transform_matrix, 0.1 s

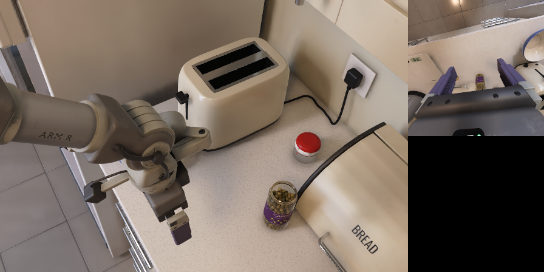R 560 1 1157, 12 -1 -99, 2 100 -1, 94. Camera 425 -318 1808, 33 52 -79, 86 -51 2
matrix: -0.993 0.018 0.119 0.560 0.017 1.000 -0.013 0.001 -0.119 -0.010 -0.993 1.157; gripper: 0.094

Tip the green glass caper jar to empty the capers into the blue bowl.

matrix: -0.941 0.057 0.334 0.595 0.045 0.998 -0.045 0.002 -0.336 -0.027 -0.942 1.127
